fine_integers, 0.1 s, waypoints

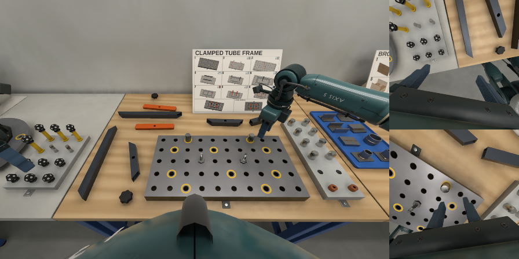R 504 -258 950, 0 0 -100, 71 -71 0, 42. L 320 432 1053, 0 0 -100, -44 -90 0, 110. Base. Head 0 45. Camera 111 0 1352, 71 0 -71, 0 -100 0
50367,-25767,95009,-28996,-11985,-40,4182,31973,43156,105346,30588,-7008,-5,11000,0,0,0,2,7852

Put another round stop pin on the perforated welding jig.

47600,-33430,95319,-28979,-11980,96,4182,32017,43058,105368,30564,-6906,60,11000,25,-55,0,-15,7852
